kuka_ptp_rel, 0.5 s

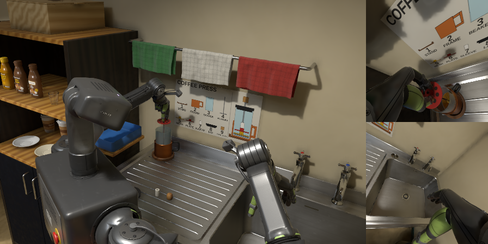R joints 88 59 -52 122 -105 102 -125, 438 -242 288, 0 0 -100, 100 0 0, 96, tips 15 -12 123, 21 106 124, 4 106 125, -13 107 122, -28 104 102. L joints 87 54 -63 56 50 -80 40, 607 558 216, 0 0 -100, -72 -70 0, 12, tips 15 -32 124, 24 -58 126, 6 -60 125, -10 -43 56, -22 -42 51. Torso joints 461. Base. Camera -174 -671 832, 54 74 -40, 82 -57 4

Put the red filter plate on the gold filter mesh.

L: PTP_REL {A1 -1.78, A2 0.61, A3 0.14, A4 0.99, A5 0.03, A6 1.11, A7 0.94}
L: GRIP(0.0)
